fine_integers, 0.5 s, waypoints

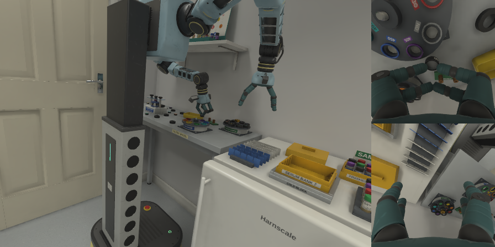R 276 -415 1051, 14 9 -99, -51 86 1, 112, tips 19 -66 131, 19 66 131, -19 66 131, -19 -66 131. L 379 -65 914, 25 -9 -96, 34 94 0, 13, tips 19 13 109, 19 -17 110, -19 -7 106, -19 7 106. Base. Camera -471 -755 1130, 69 68 -25, 72 -68 11
27580,-41533,105083,-7799,28726,785,11170,1858,-6589,13114,1857,6573,13120,-1857,6575,13119,-1857,-6574,13120,37905,-6506,91392,4996,28327,-671,1337,1858,1290,10914,1857,-1667,10954,-1857,-691,10580,-1857,666,10587,0,0,0

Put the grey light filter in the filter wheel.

27573,-41558,105082,-7798,28727,763,11170,1858,-6583,13117,1857,6567,13123,-1857,6567,13123,-1857,-6567,13123,33868,-5504,90644,4984,28360,-657,0,1858,785,10611,1857,-766,10362,-1857,-710,10510,-1857,684,10517,-10,5,0
